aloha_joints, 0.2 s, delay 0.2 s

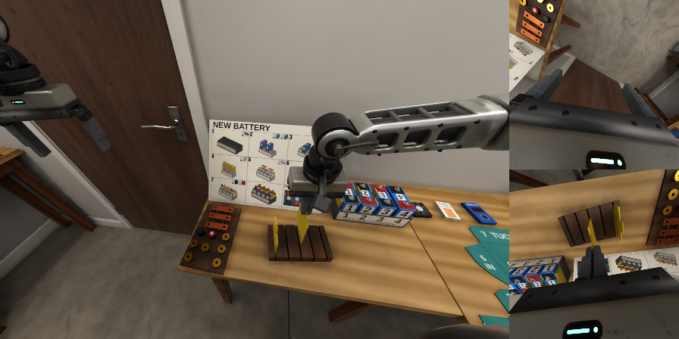R joints 101 53 -107 127 -90 79 -95, 343 -183 176, 0 0 -100, 20 98 0, 2. L joints 106 53 -91 82 -82 103 -149, 490 320 321, 0 0 -100, 0 100 0, 110. Torso joints 454. Base. Camera 122 -14 533, 73 -13 -67, -17 -99 0
[1.854, 0.916, -1.589, 1.438, -1.424, 1.797, -2.604, 1.00, 1.761, 0.930, -1.872, 2.225, -1.572, 1.379, -1.657, 0.02, 0.454, 0.000, 0.000, 0.000]

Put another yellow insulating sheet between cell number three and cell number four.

[1.854, 0.916, -1.589, 1.438, -1.425, 1.797, -2.604, 1.00, 1.844, 1.248, -1.830, 2.143, -1.502, 1.528, -2.024, 0.00, 0.454, 0.000, 0.000, 0.000]
